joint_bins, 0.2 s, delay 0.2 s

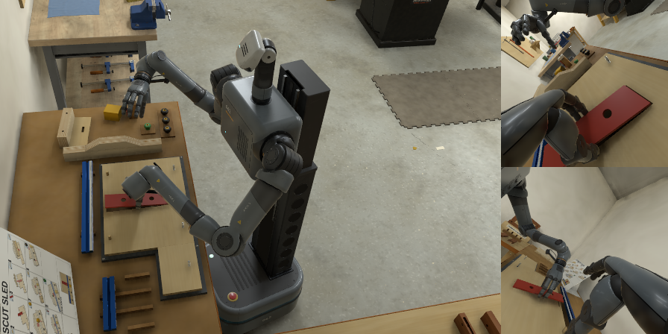R joints -14 20 51 130 112 -95 -48, 369 -348 209, 39 55 -74, 42 61 67, 96, tips 17 -13 122, 29 106 123, 6 107 125, -18 107 121. L joints 44 28 -54 105 72 -67 -39, 467 -90 46, 9 -6 -99, 25 97 -4, 55, tips 17 -12 123, 27 -83 125, 6 -83 124, -14 -43 56. Torso joints 651. Base. Camera 726 1074 1454, -37 -59 -72, -89 45 8

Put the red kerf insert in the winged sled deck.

128 128 128 128 128 128 128 255 128 128 128 128 128 128 128 128 128 128 128 128 128 128 128 127 128 128 128 105 128 128 128 128 128 128 128 128 128 128 128 128 128 128 128 128
